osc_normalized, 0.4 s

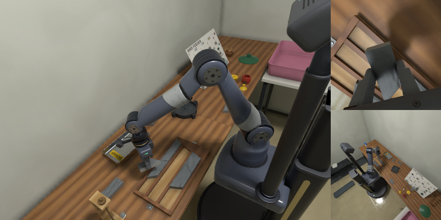R 413 309 104, -11 6 -99, 85 -52 -12, 36. Base. Camera -21 684 866, 47 -60 -64, -83 -55 -10

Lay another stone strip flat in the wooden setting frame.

[-0.053, 0.140, -0.039, 0.006, 0.015, 0.463, 1.00, 0.000, 0.000, 0.000]
